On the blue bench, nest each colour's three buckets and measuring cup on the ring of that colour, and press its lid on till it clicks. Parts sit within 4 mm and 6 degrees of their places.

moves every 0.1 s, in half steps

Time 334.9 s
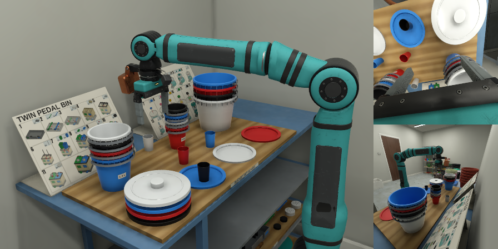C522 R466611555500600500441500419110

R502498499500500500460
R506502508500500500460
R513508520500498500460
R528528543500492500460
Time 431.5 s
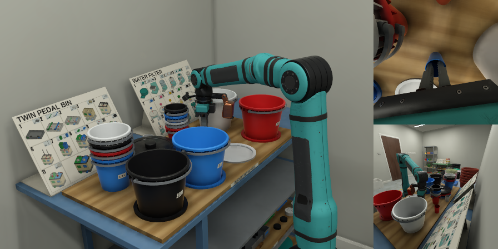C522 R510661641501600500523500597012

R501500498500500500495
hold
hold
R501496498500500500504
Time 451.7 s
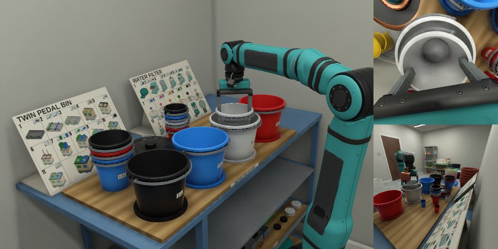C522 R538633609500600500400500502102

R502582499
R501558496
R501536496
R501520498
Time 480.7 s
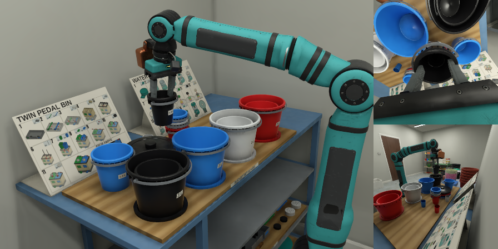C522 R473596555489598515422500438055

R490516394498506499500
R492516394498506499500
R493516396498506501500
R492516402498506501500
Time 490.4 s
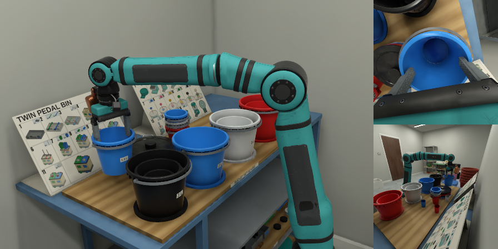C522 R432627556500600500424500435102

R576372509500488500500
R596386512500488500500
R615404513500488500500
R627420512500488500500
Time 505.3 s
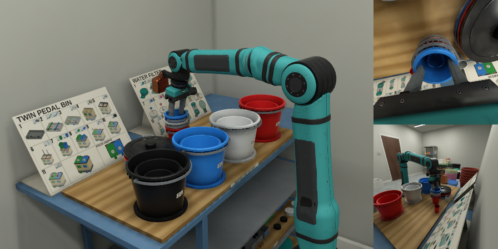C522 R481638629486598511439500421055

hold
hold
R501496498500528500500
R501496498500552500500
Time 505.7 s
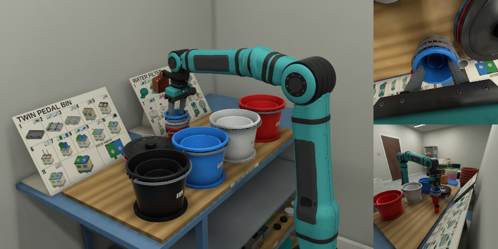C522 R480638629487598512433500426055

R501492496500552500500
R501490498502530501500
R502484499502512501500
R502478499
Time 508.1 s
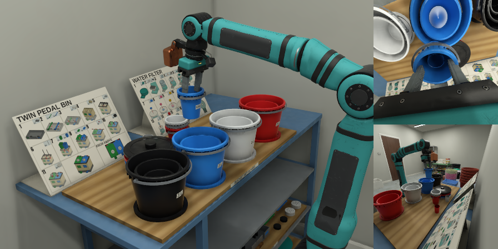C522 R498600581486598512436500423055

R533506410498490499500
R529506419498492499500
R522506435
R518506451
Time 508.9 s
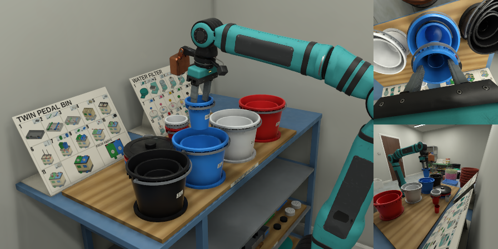C522 R504603564486598511439500420055

hold
hold
R502508499
R502518499
R505530497500498500500
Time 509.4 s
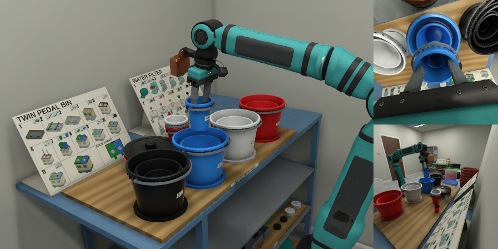C522 R504604564486598511439500420055

R505538497
R502544499
R502546501
R500546500
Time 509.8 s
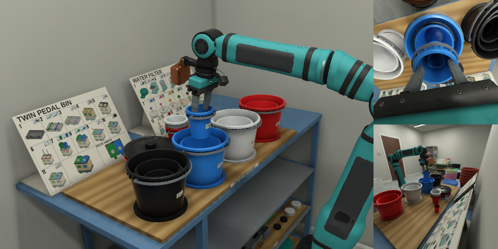C522 R504612564486598510440500420055

R502546499
R502546499
R502546499
R502544499
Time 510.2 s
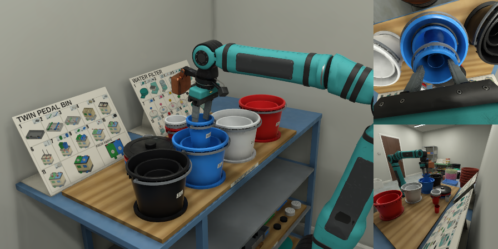C522 R504621564486598510440500420055

R501544498
R502544499
R502546499
R502546499
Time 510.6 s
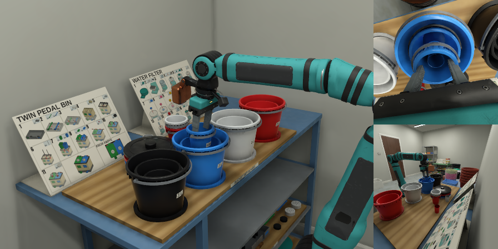C522 R504628564486598510440500420055

R501546498
R501544498
R502544499
R502544499
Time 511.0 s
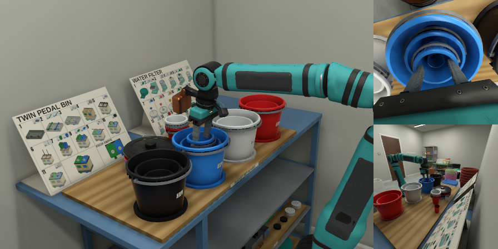C522 R504638564486598510440500420055

R502546499
R502544499
R502542499
R502532499
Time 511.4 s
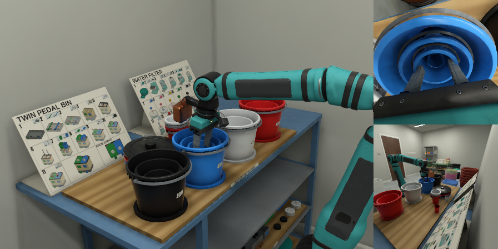C522 R504646564486598510440500420055

R501522498
R501510498
hold
hold
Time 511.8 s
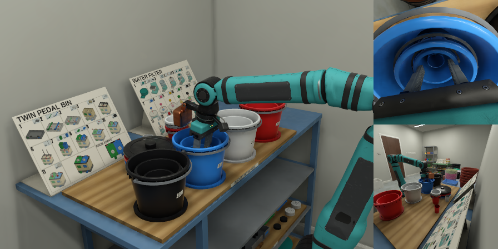C522 R504649564486598510440500420055

R502500501500500500490
R502500501500500500490
R502498501500500500490
R502498499500500500493
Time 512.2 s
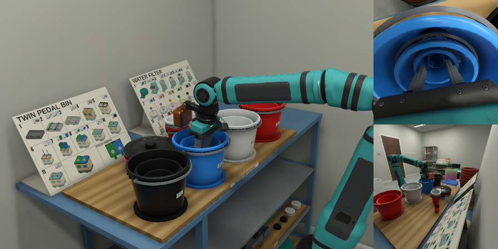C522 R504649564486598510440500420038

hold
R501498498
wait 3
R502484499
R502464499
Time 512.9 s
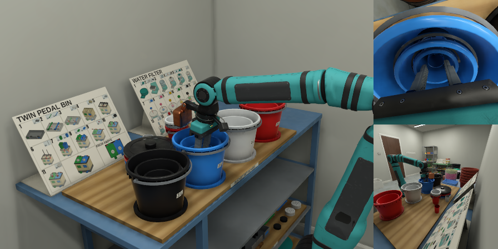C522 R504649564486598510440500420038

R502430499
R500404500
R496396505500498500500
R488408515500494500500
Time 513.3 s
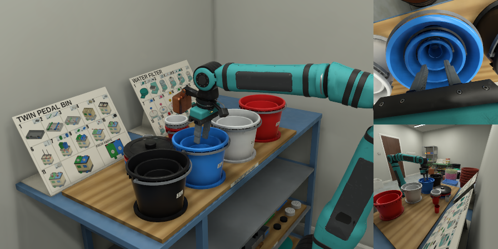C522 R504637564486598510440500420038

R469434537499482498500
R449460558499468496470
R428486580498446493500
R418506594498428493500
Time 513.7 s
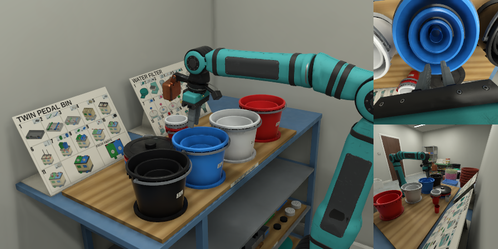C522 R496626573486599507456500410012

R414522603496416491500
R413532605498412491500
R414538603500412492500
R416542601500412492500
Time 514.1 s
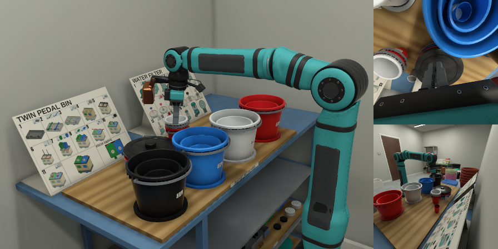C522 R480631591490600499507500400006

R416542601503412490500
R416544603505412491500
R416544601506414493500
R421544599506420493500
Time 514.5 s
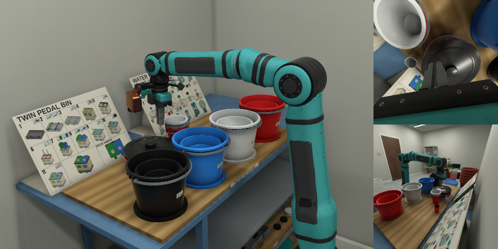C522 R464639610497600498558500418006

R431542587505438495500
R441536571503458497500
R460528549502476499500
R475518530
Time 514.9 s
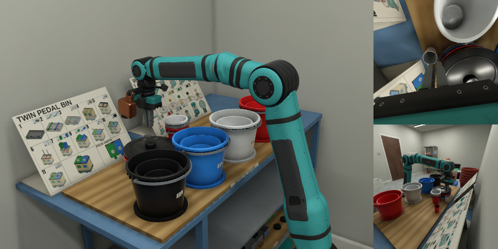C522 R453646623500600499580499440006

R488510515
hold
hold
hold
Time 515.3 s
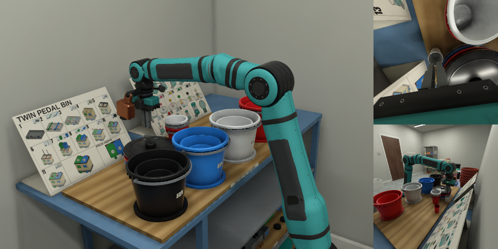C522 R451647625500600500581500441006

R501508498
R501520498500502500500
R501540498
R501552498
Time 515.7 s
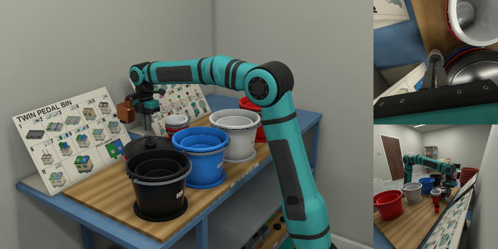C522 R451652625500600499580500440006

R501554498
R501548498
R502532499
R502520499
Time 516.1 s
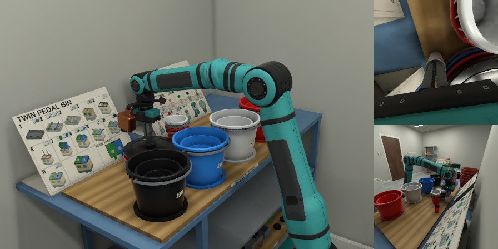C522 R451660625500600499580500440006

R502508499
R501502498502500501509
hold
R501496498500498500500
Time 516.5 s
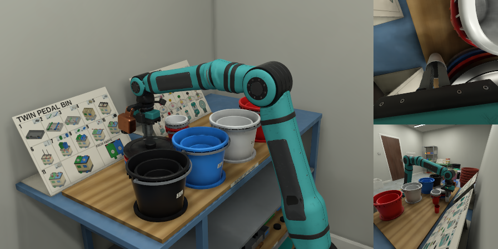C522 R451661625500600500580500440011

hold
R502498499500498500500
hold
hold
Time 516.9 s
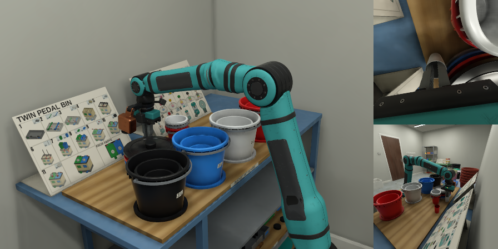C522 R451661625500600500581500441012

hold
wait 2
R501482498
R501462498500502500500
R501426498500508500500
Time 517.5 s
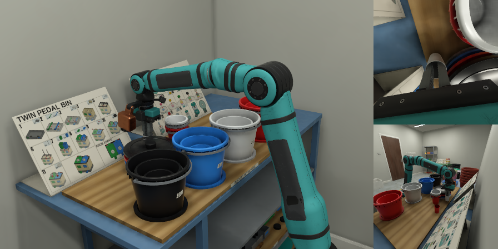C522 R451659625500600500581500441012

R502396499500514500500
R506372500500520500500
R514362502500524500500
R534374503500524500500
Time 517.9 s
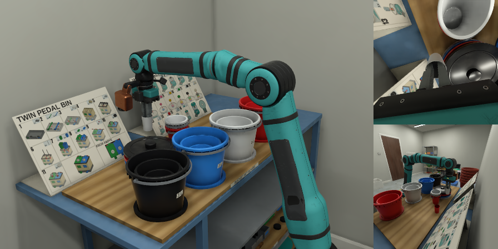C522 R452636625500600500573500431012

R559398506500522500500
R589432510500522500500
R608462513500522500500
R611486512500520500500
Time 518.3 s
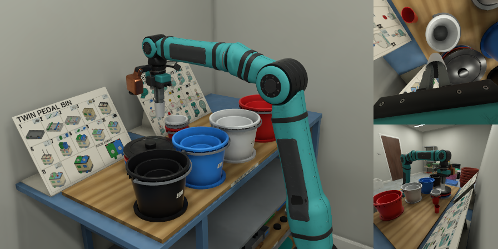C522 R468625628500600500563500422012

R601498511500516500500
R573506507
R546510504501504498500
R523508500
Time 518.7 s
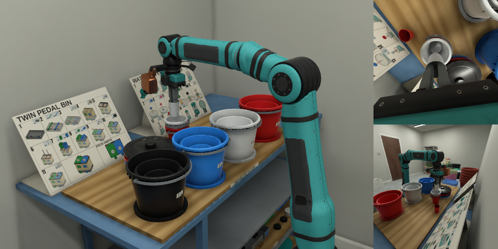C522 R480626629500600500558500419012

hold
hold
hold
R502510499500502500500
R502526499
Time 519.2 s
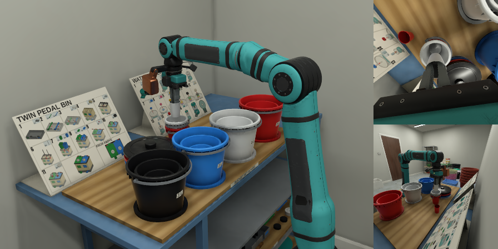C522 R480627629500600500558500419012

R502558501
R502584499
R501600498
R501596498
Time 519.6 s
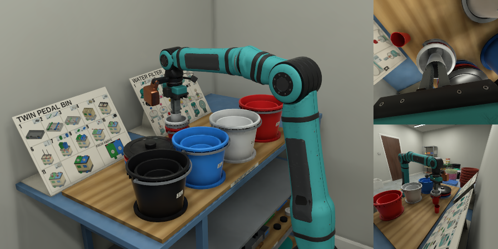C522 R481640630500600499557499418012

R501578498
R501558498
R503536497
R501520498
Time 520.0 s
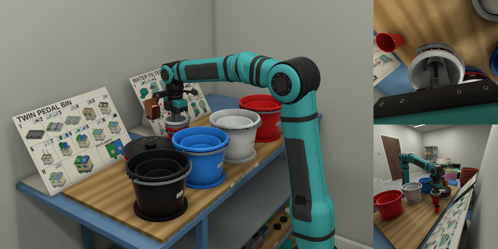C522 R481652630500600500557500418012

R501508498
R501502498
hold
R502498499500502500496
